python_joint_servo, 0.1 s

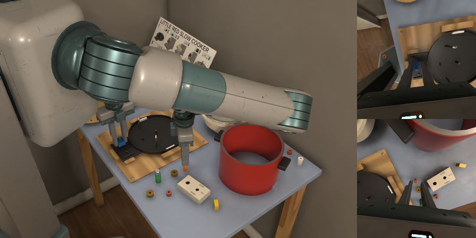R joints 61 40 -107 122 -130 75 -39, 393 -177 68, 0 0 -100, -77 -64 0, 27. L joints 21 25 -65 123 31 -107 144, 338 85 57, -1 1 -100, 94 -34 -1, 27. Torso joints 881. Base. Camera -306 -674 961, 62 46 -64, 58 -81 -2
right.servo_j([1.059, 0.706, -1.861, 2.131, -2.263, 1.301, -0.685])
right.gripper.move(0.027)
left.servo_j([0.373, 0.444, -1.140, 2.146, 0.548, -1.861, 2.518])
left.gripper.move(0.027)
torso.move(0.881)
base.move(0.000, 0.000, 0.000)

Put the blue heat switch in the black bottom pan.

left.servo_j([0.369, 0.443, -1.142, 2.137, 0.534, -1.852, 2.520])
left.gripper.move(0.000)
